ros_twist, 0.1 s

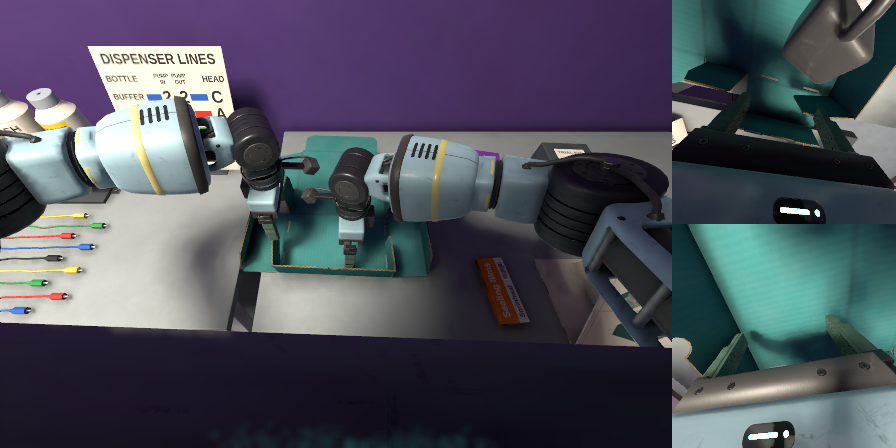R 482 -17 34, -1 -1 -100, 100 0 -1, 110. L 502 142 97, 4 0 -100, -100 -2 -4, 89. Base. Head 2 56. Camera 149 2 589, 56 2 -83, 4 -100 0

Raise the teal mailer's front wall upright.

right_twist: {linear: {x: 0.006, y: 0.074, z: 0.194}, angular: {x: 0.00, y: 0.00, z: 0.00}}
right_gripper: {position: 0.110}
left_twist: {linear: {x: 0.000, y: 0.000, z: 0.000}, angular: {x: 0.00, y: 0.00, z: 0.00}}
left_gripper: {position: 0.090}
cmd_vel: {linear: {x: 0.000, y: 0.000}, angular: {z: 0.00}}
head: {pan: 0.00, tilt: 0.00}
